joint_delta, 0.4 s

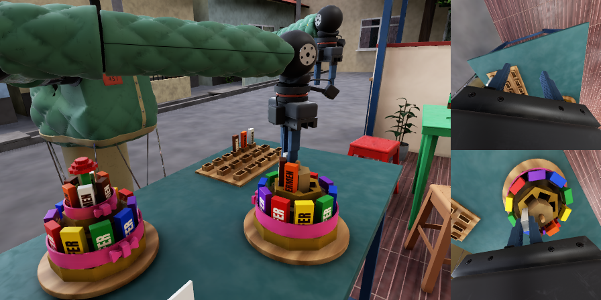R joints 96 32 -97 93 -85 85 3, 838 -84 170, 0 0 -100, 84 -54 0, 13. L joints 97 64 -87 104 -85 98 -82, 749 424 266, 0 0 -100, 85 -53 0, 62. Torso joints 625. Base. Camera 1057 -616 391, -56 76 -34, 81 58 -4

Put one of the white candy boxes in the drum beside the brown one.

R497500499499498498499495 B500500500
